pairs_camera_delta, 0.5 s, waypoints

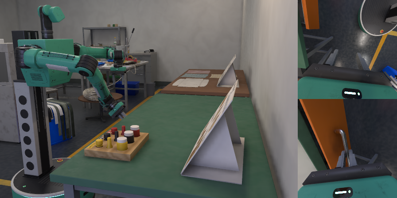R -141 142 1823, 69 72 -4, -67 66 35, 12. L -227 -121 2100, 1 98 21, -96 -5 29, 60. Base. Camera 1250, -2 -98 -22

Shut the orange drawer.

R: position x=+27 y=+0 z=-11 rotation rx=+0.1 ry=+0.7 rz=-0.2 grip=-4 | L: position x=+0 y=+0 z=+0 | base forward=+0 left=+0 turn_left=+0.0
